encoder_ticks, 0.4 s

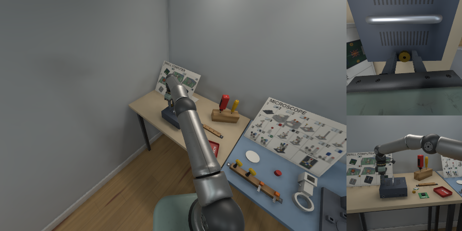R joints -10 71 -9 34 9 76 138, 761 96 91, 0 0 -100, -73 69 0, 35. Torso joints 589. Head -5 46. Camera 13 143 742, 69 -6 -72, -8 -100 0
1933,2852,1948,2440,2148,2907,3622,35,589,1995,2570

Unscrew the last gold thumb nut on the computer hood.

1936,2852,1957,2438,2139,2908,3547,17,589,1995,2570
